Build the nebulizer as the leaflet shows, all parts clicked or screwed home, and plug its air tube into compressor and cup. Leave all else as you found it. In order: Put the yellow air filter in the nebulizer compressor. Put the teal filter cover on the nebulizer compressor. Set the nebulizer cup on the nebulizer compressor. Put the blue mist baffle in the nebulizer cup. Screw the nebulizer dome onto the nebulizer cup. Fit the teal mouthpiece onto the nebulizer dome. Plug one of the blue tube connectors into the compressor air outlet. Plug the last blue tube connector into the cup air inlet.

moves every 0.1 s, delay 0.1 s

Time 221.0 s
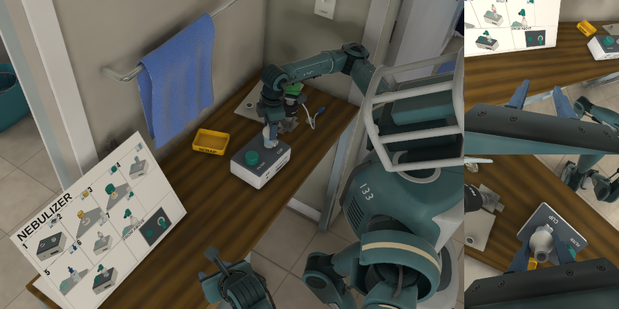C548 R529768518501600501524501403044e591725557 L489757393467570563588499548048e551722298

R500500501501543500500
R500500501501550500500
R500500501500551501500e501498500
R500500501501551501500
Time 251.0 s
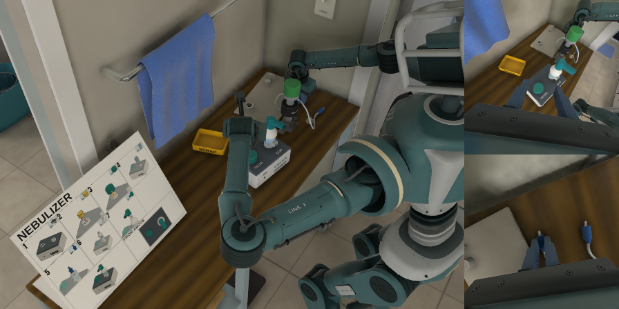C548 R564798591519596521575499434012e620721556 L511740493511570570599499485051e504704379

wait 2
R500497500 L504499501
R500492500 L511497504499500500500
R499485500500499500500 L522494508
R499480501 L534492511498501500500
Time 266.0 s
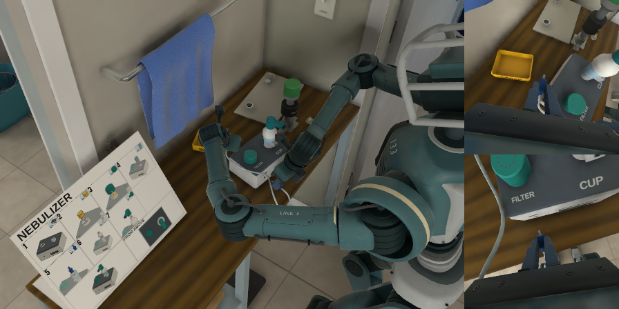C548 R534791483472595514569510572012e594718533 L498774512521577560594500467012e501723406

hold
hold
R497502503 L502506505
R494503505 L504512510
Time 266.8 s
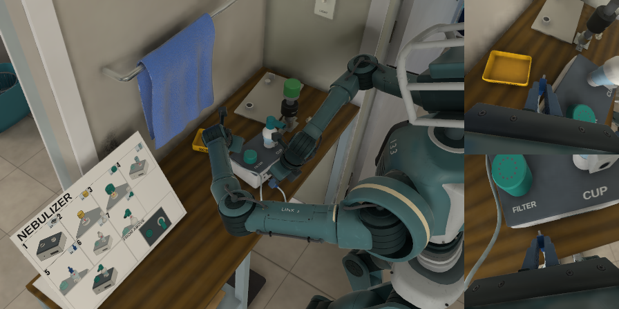C548 R531792486472595515569509572012e594718532 L500781518521577560594500467012e503726412

L503507505
R499500501
L500500500
hold
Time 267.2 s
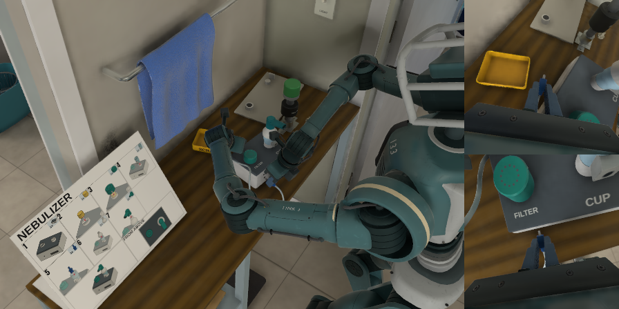C548 R530792487471595515569510572012e594718532 L501783520521577560594500467012e504727414

hold
hold
hold
hold
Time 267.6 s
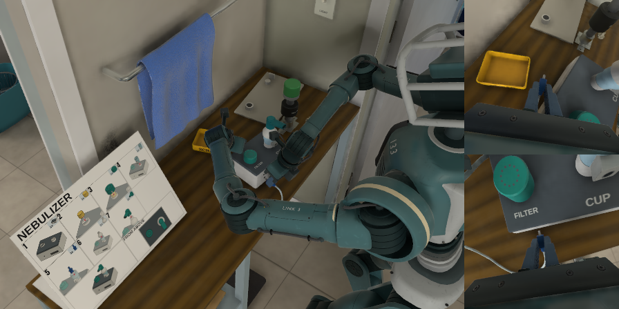C548 R530792487471595515569510572012e594718532 L501783520521577560594500467012e504727414

hold
R499500501 L501500499
R498500502500499501500 L502500498
R497500503
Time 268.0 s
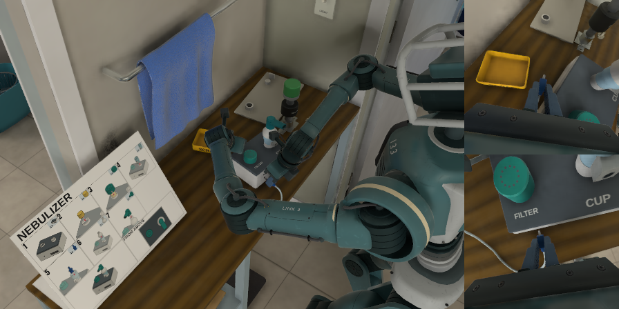C548 R529792487471595515569510572012e594718532 L501783519521577560594500467012e504727414

R497500503
R496500503 L501500499
R495500504 L501501499
R495500505501501501500 L501501499
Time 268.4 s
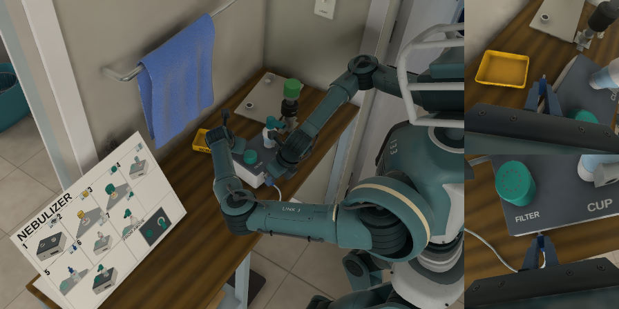C548 R528792488471595514568510572012e594718533 L502783519521577560594500467012e504727413

R494500506 L501501499
R492500508502500502500 L502502498
R491500509
L503502497
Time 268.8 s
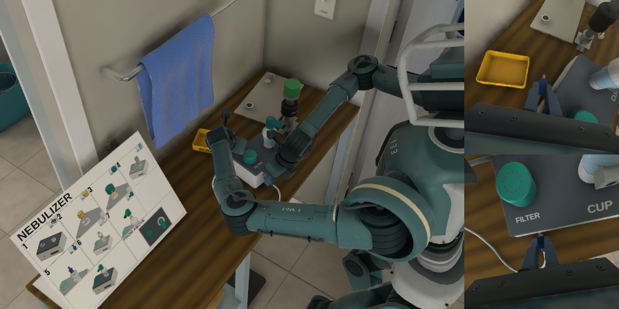C548 R528792488471595514568510572012e594718532 L502783519520576561595501468012e504727413

hold
hold
R492500508502501502500 L504502496
R491499509 L505503495
R490499511503501503500 L506503494499501499500
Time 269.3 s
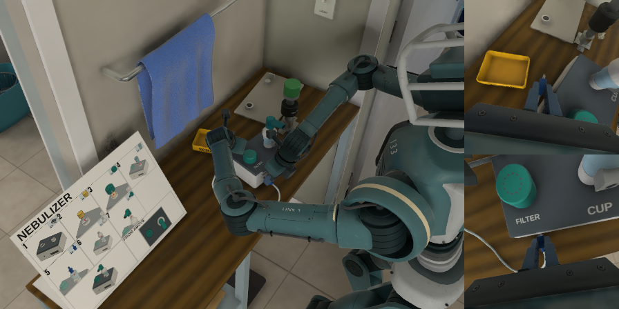C548 R528792489472595514569510572012e594718532 L502783519520576561595501468012e504727413

R489499512 L507504494
L508504494
hold
hold
R489499513503501504500 L509505493
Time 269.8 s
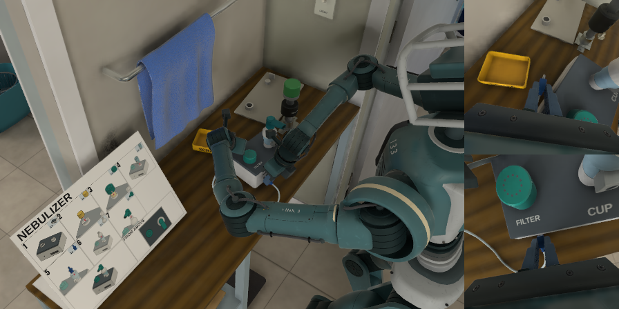C548 R527792489472595515569509572012e593718532 L501783519519576562595502468012e504727412

R489499513 L510505492
R488498514 L510506491
R487498515504501504500 L511508491
hold
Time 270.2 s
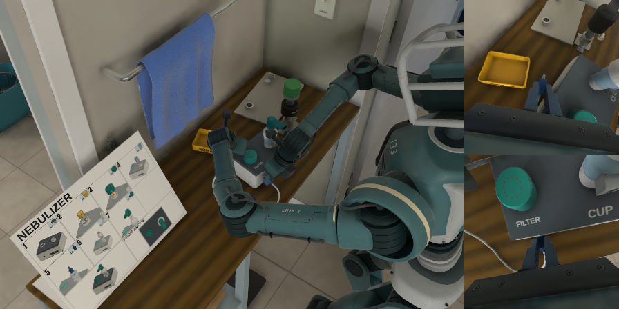C548 R527792489472595514568510572012e594718532 L502782519519576563595503469012e503727411

R488498515
R488498515
hold
R489498513 L510508492
R495498507502501503500 L505505496497501498500
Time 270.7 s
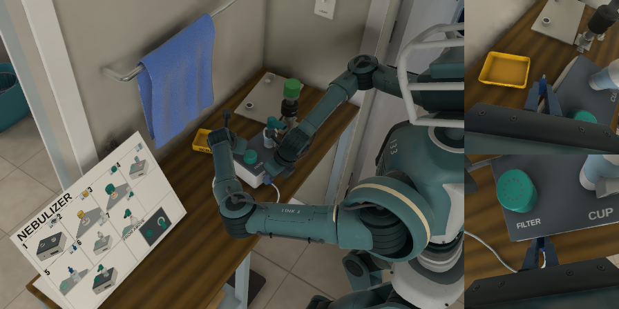C548 R527792489471595514568510573012e594718532 L502782519518575563595503469012e503727411

R500499500501500501500e501498501 L500501500497500498500
R501499498e499495500 L499498501
R502499498501499501500e498496499
R502499498500499500500
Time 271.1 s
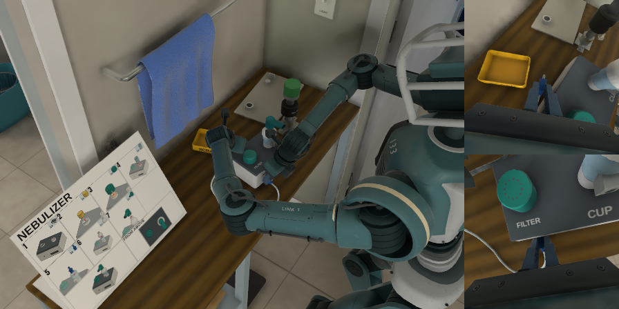C548 R527792489471594515568510573012e594717532 L501782519520577561595500469012e504727412

hold
hold
R500500500
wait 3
R500500500500500500512
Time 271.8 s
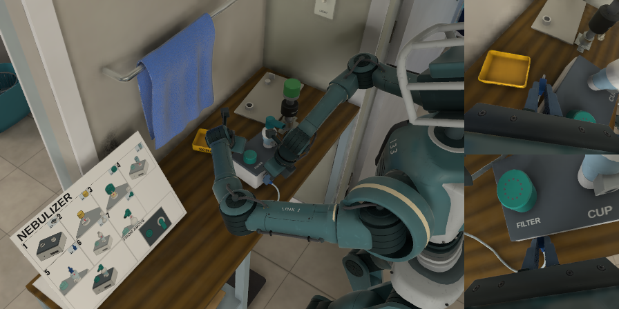C548 R527792489471595514568510573012e594717532 L501782519520577561595500469012e504727412

hold
hold
hold
R501499500
R503493498
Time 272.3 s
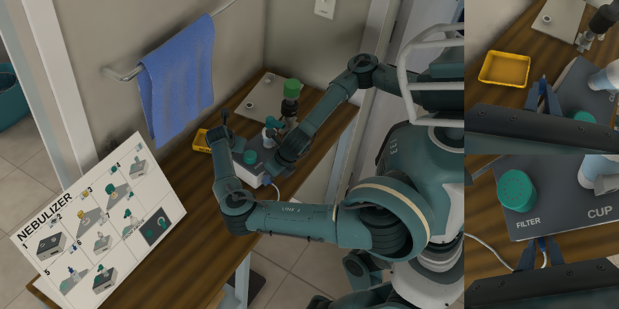C548 R527792489471595514568510573024e594717533 L501782519520577561595500469012e504727412

R505484497
R505472496500499500500
R504461496500498501500
R497453499500496501500
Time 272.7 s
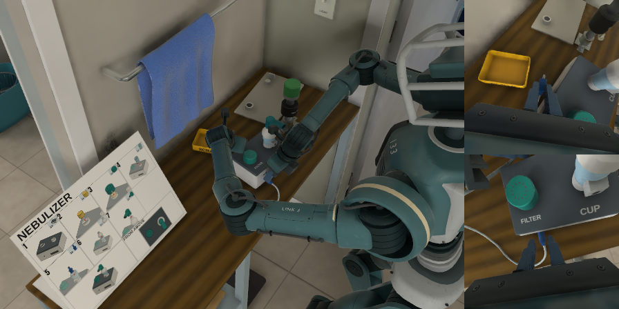C548 R529785488470594514567510573024e594714534 L501782519520577561595500469012e504727412

R489451503500493501500
R486452510500491502500 L499495497
R487454518500489503500e512475509 L496488492
R488457526500487503500 L493478484
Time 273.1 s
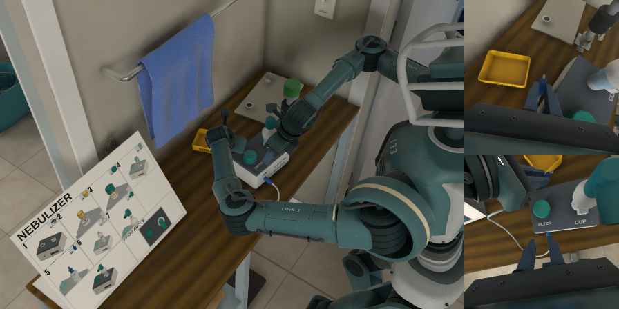C548 R525764490467594511560511579024e596703536 L501781518520577561595500469012e503726412

R490462533500486503500 L492470478
R492466538499485504500 L497470478499497499500
R493469540499485504500 L506477480498492498500
R494477535499484504500 L514486484497488497500
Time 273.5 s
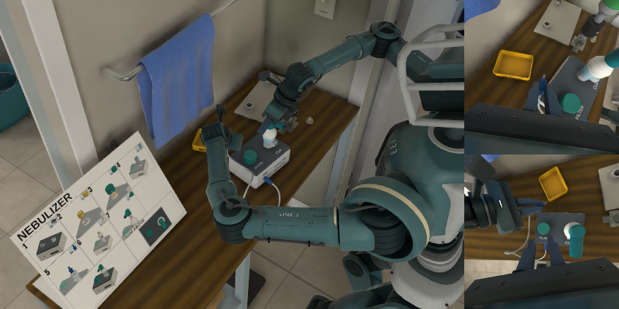C548 R521747503461592503541514590024e605696543 L499770510519577561596500471012e500720402

R496487527499483504500 L518493489497485497500
R498496519499483504500 L522498492497484496500
R499499514499483504500 L524500493497483496500
R499501511499482504500 L526501493498483496500
